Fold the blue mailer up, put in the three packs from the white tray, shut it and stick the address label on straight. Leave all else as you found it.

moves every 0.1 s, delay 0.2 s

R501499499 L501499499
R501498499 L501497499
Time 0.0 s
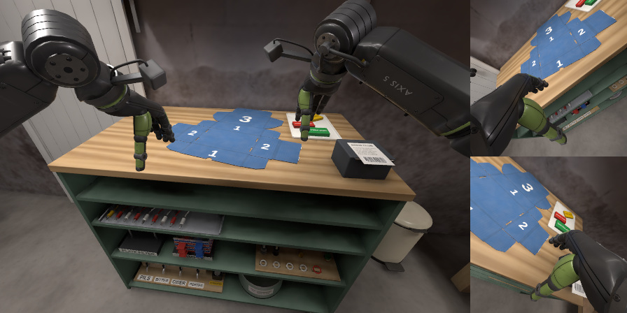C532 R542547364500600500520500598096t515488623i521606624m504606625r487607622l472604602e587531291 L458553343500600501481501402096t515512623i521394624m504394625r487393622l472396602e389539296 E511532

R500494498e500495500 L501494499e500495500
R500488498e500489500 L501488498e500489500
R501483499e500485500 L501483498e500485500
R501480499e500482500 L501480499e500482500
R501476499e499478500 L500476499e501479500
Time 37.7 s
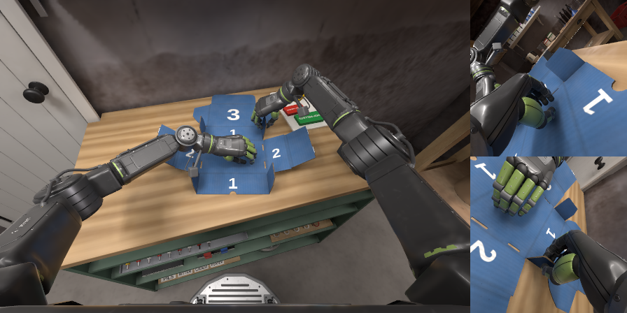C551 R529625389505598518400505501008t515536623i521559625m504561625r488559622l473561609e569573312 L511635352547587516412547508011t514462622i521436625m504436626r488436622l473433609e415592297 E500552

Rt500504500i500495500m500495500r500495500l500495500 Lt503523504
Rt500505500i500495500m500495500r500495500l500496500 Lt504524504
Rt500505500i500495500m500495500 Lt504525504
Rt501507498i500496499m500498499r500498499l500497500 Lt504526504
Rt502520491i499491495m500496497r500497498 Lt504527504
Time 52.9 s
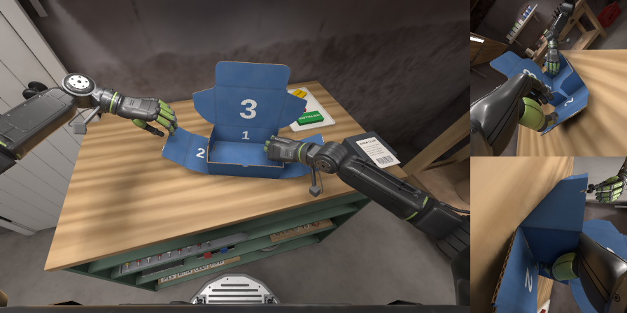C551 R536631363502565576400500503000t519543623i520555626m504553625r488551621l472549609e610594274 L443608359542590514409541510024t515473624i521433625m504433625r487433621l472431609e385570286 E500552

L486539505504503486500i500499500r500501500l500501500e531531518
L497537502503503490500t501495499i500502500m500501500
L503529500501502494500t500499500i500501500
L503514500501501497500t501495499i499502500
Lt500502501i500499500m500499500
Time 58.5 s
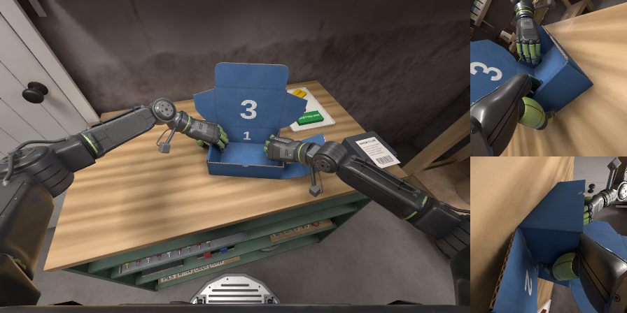C551 R535632363502565576400501503000t518544622i517555625m505553626r488550621l471549609e609594274 L482633364515597520401513510021t516465622i521428626m504428625r488430622l473433609e406576302 E500552

Ri500478490 Lt501485495i499518495
L497500500500499501500t500489497i499512497m500504499r500502500
L499499500500498505500t500498499i500502500m501500500r501500500
L501498500501498510500t500503500i501497500m500497500r500498500l500499500
L502498500501498512500m500498500r500498500l500498500
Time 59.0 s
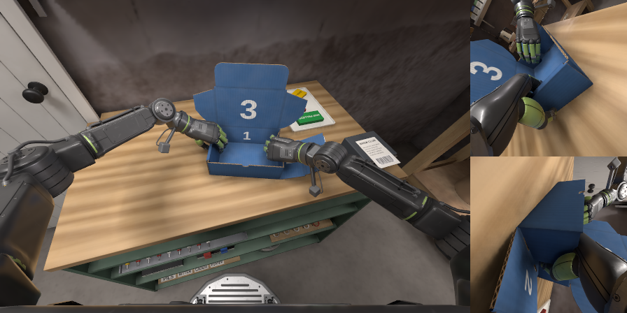C551 R535631363502565576400500503000t519544623i518555626m505553626r488550621l471549609e610594274 L482633364514597519401512510018t516463622i521431626m504430625r487431621l473433609e406576302 E500552

L502498499501497511500e507485509
L501501499
L500503499500500501500t499503502i499502499m500499500r500505500l500505500
L499503499499501497500l500505500
L498500499500501494500t499501502i499501500r500499500l500505500
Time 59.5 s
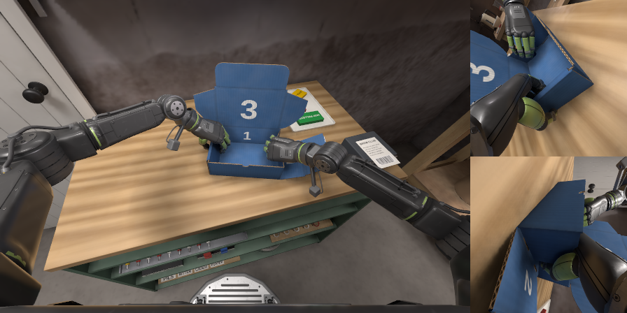C551 R536632363502565576400500503000t518544623i518555626m505553626r488550621l471549609e610594274 L482634364497598521400495506024t516466622i522427626m504428625r488429621l473432609e409570305 E500552

L496500500500502492500t499498500i500499500l500499500
L496499500500502490500t500497500
L496499500499502490500t500496500
L496498500499502490500
L497498500500502489500t500497500i500499500l500501500
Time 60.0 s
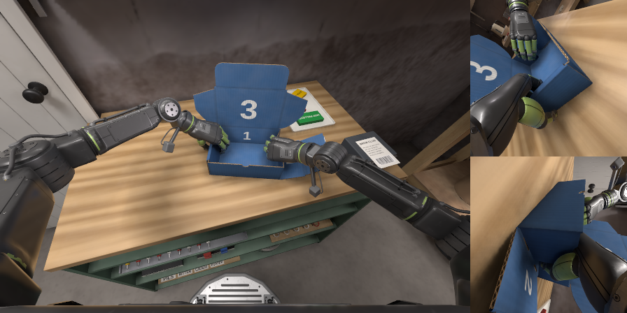C551 R536632363502565576400500503000t518544623i518555626m505553626r488550621l471549609e610594274 L482634364508598520401507509025t515467624i521427625m504427625r488429622l472433609e407574303 E500552

L497499500500501490500t500497500l500501500
Lt500495498i500503500m500501500l500498500
L498498500500500498500t502483493i500510498m500504499r500502500
L499498500t503473487i499516496m500508498r500504499l500501499
Lt504472486i499517495m500509497r500506499l500503499
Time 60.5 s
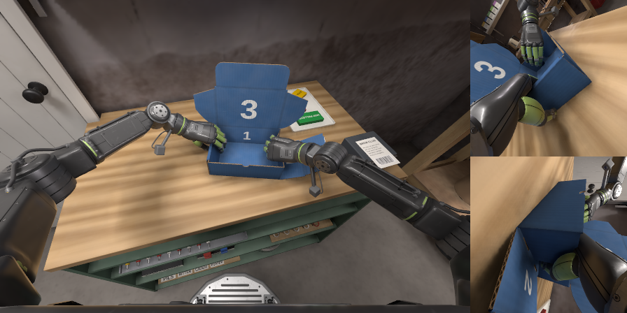C551 R536632363502565576400500503000t518544623i518555626m505553626r488550621l471549608e610594274 L481634364524595518403522512021t515463624i521427625m504427625r488428622l473429610e406580300 E500552

Lt503474487i499517496
Ll500503500
Li500514497m501506499r501505499l500503500
Lt503476489i500513497
L502498499500498505500t501488496i500506499m500503500r500502500l500501500
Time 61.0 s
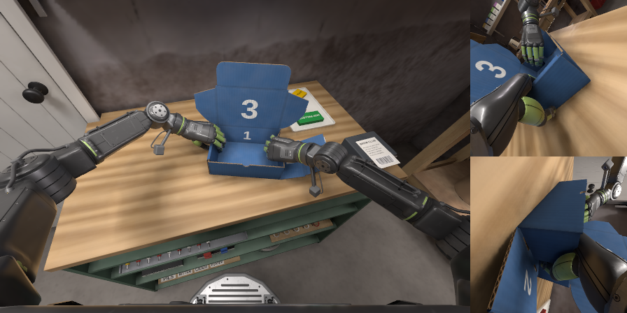C551 R536632363502565576400500503000t518544623i518555626m505553626r488550621l471549608e610594274 L481634364525595518403523512014t515460622i520431624m504430624r487430621l473430609e406580300 E500552

L504497499501497512500t500500499i499500500m499500500r499499500l500499500e501481509
L505496499501496517500t500502500i499497500m499497500r499497500l500497500e505476513
L505496499501496519500i500497500r500497500l500498500e509475514
L504499498501497514500r500499500e509484510
L502502499t500503501i501499501m501500501r500501500l500501500
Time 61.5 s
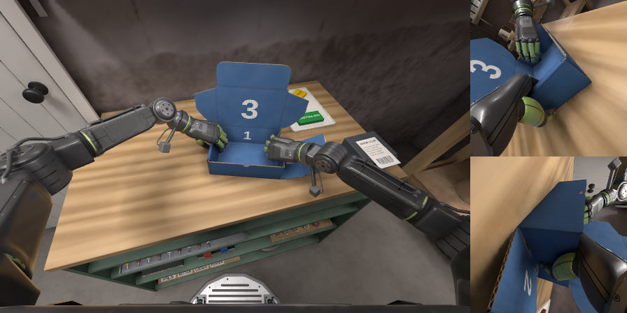C551 R536631363502565576400500503000t518544622i518555626m505553626r488550620l471549608e610594274 L482633364505598520400504508019t515463623i520429625m503429624r487429621l473428609e408571305 E500552

L500503499500500499500t500505501i500503501m501503501r500505500l500505500
L498502499499501495500m501504501
L497499500499501493500i500506500m500505500r500505500l500505500
L497499499500502491500i500506500m500505500r501500500l500505500
L496499500500502490500t501496499i500503499m500501499r500501500l500501500
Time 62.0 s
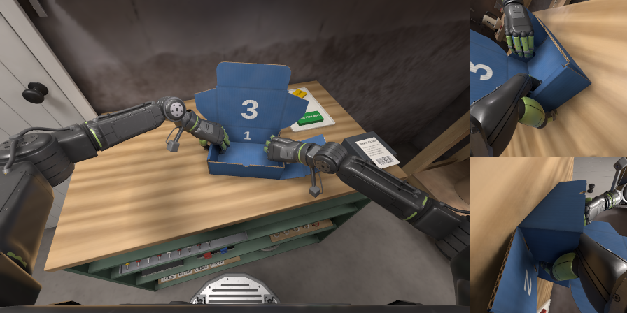C551 R536632363502565576400500503000t518544623i518555626m505553626r488550620l471549608e610594274 L482634364500598521400498507023t515467624i521430626m504430625r487432622l473432609e409571305 E500552

L495499500500502490500t502485495i500507497m500503498r500502499
L495499500500502490500t503475490i500513495m500506497r500504499l500501500
L496499500499502490500t503472487i499517494m500508497r501505499
L497498500499501492500t503475488m500508497
L499498500500500496500r500505499l500504499
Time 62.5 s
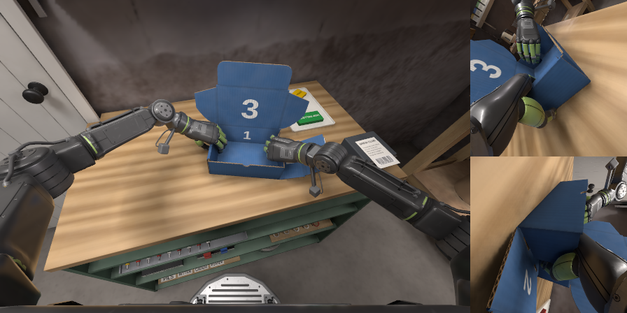C551 R536632363502565576400500503000t518544622i518555626m505553626r488550620l472549608e610594274 L481634364519596519402518511013t516461622i521434625m504433624r487433621l473433609e406578301 E500552

L499497500t503476489i500513496
Lm500504499
Rt499524488r501495498l501499500 Lr500503499
hold
hold
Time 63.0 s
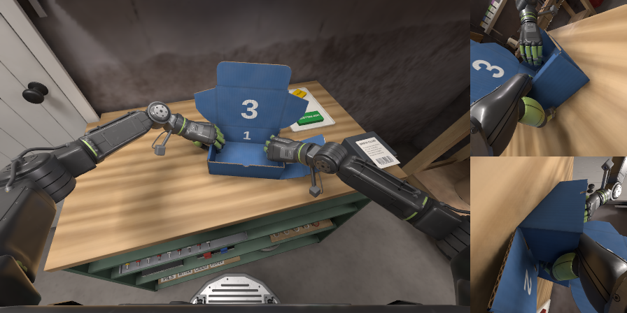C551 R536632363502565576400500503000t518544622i518555626m505553626r488550620l472549608e610594274 L481635364523596519403521512008t516460622i521438624m504437624r487436621l473435609e406579300 E500552

L500496500500501495500
L500496500500502492500
L499495500499502489500
L498494500499502488500
L498494500500502489500t503473487i500508498m500501500
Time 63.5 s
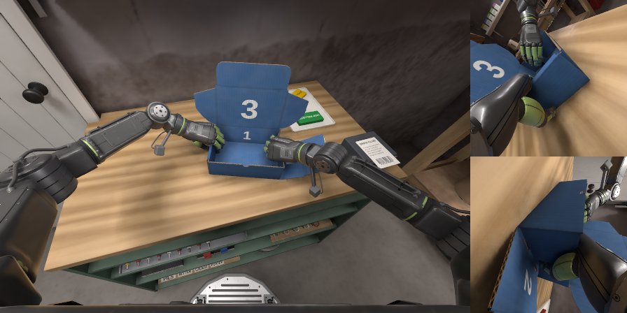C551 R535632363502565576400500503000t518544623i518555626m505553626r488550621l471549609e610594274 L481635364526595518404523513008t516461623i521439624m504438624r487437621l473435609e407580300 E500552

hold
Lt503471486i500506498m500502499r500501500
hold
hold
L500495498500500498500
L501495498500499503500e498493503
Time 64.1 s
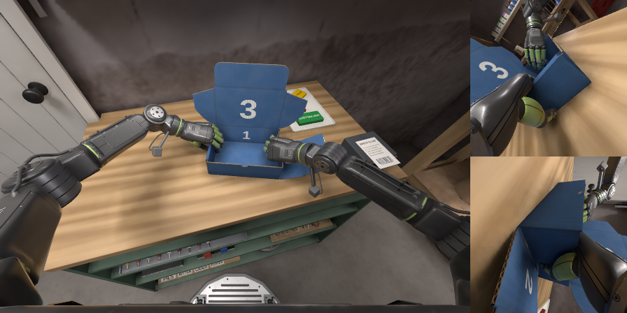C551 R535631363502565576400500503000t518543623i518555626m505553626r488550621l471549609e610594273 L481635365532593517406530514009t515464623i521440623m504440623r487439620l473436608e407583299 E500552

L502496497500499505500i500506499r500502500e499490505
L504499497500499506500t503471486i499508498m501504499
L505500497501498510500i499510497m501506498r501504499l501502500
L506500498501497515500r501505498
L507500498501497516500i500511497m500507498
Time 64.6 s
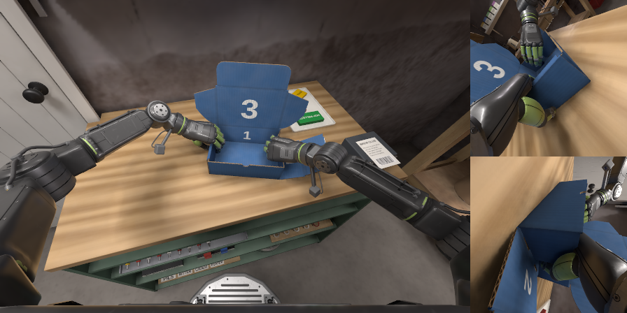C551 R536632363502565576400500503000t518543623i518555626m505553626r488550621l471549609e610594274 L482634364522596518403520512007t516461623i521439624m504438623r487438621l473436609e407578301 E500552

L506500498501497514500t503475488l499500500
L503498498501499504500
L500497499500501494500t503474487
L499497499499502490500
Rt500525488m500497499 L498497499499502491500
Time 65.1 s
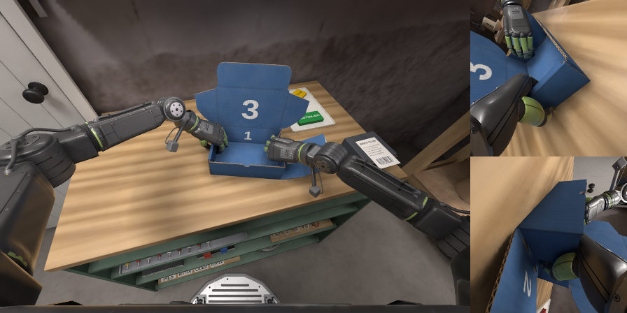C551 R536632363502565576400500503000t518543623i518555626m505553626r488549621l472549609e610594274 L482634364500598521400498508004t515459623i521441624m504440623r488440620l473437609e409571305 E500552

L499498499500501495500
Lt503473487i499511497m500507497
hold
hold
hold
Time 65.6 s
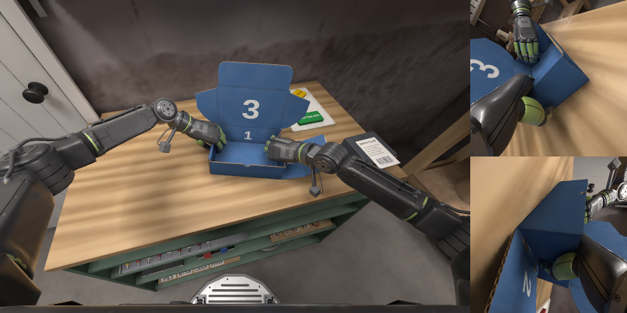C551 R536632363502565576400500503000t518543623i518555626m505553626r488549621l472548609e610594274 L482634364512597519401510511004t515459623i520440625m504440624r488439621l472437609e407575303 E500552

L501498500507499500500t502476489i500510497m500506498
L502498501513498501500t501484493i500506498m500504498r500502499e489497495
L502499501516498501500t501489496i500503499m500503499
L502498502516498501500t500493498i500501500m501502499r500501500
Rt500525487l501501500 L502499502516498501500t500495499i501500500r500503499l500499500
L501499503517498502500t499496499i500499500r500502499
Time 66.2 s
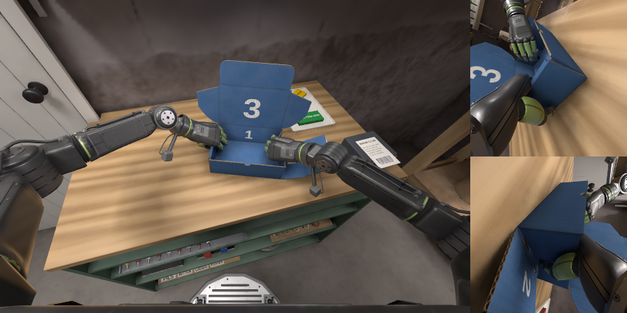C551 R536631364503565576400500503000t518543623i518555626m505553626r488549620l472548608e610594274 L483633365510592537401507511005t516459623i521440625m504439624r488438621l472436609e403574301 E500552

L501499502517498502500t498496498i500499500m500502499
L501498502516499501500t498497499i500499500m500501500r500501500
L501500501516499501500t498498499i500501499m499500500r500499500
L502501501515499501500t499496499i500503499m500501500r500500501
L502505501510499501500t499495498m500502499r500499500
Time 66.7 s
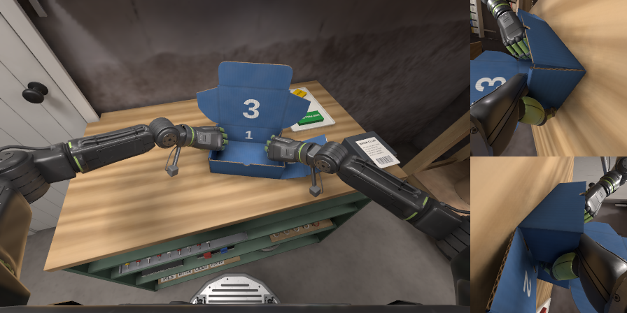C551 R536632364503565576400500504000t518543623i518555626m505553626r488549620l473549609e610594274 L484632368507577563400501510008t515461624i521438625m504439624r488438621l472435609e399574298 E500552

L501512500t499492497i500503499m500501500
L501517500t501491497m500499500r500501500
L500519500t501490497m500499500r500500501
L499518500t502488496i500502500
Lt503486496m500501500r500501500
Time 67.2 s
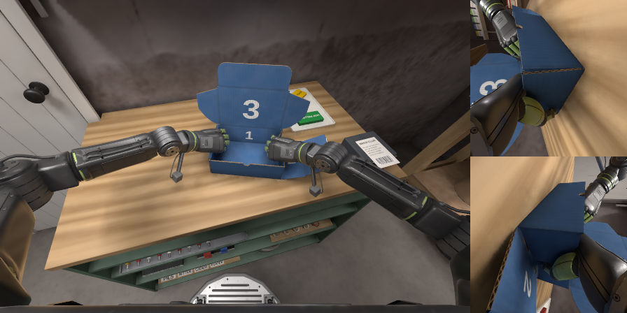C551 R536632364503565576400501504000t519543623i518555626m505553626r488549620l473549609e610594275 L485632369506570571400501508008t514463624i521442624m504439624r487438621l472435609e399578297 E500552

Li500502500r500502499
hold
Lt503488496i500501499
L499517500t503490497i500500499m500499500
Ri501477489 L499515500t503489497
R500501499 L499508500t504480492i500505498m500502499r500501500
R501500498 L498501500t506469486i499511496m500506498r500502500l500501500
R496500497 L493499498t506468484i499512496m500506498r500503499
